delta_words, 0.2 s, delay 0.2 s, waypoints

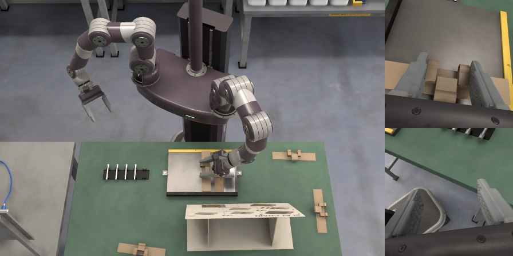R -429 1659 1066, 44 64 -63, -82 0 -58, 77. L 15 1736 831, -77 63 2, 0 -2 100, 57. Base. Camera 1775, -2 86 51, 100 2 0

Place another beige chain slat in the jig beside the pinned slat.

R right 0 ccw 1 L down 3 away 1 tipaway 0 close 12 B500500500
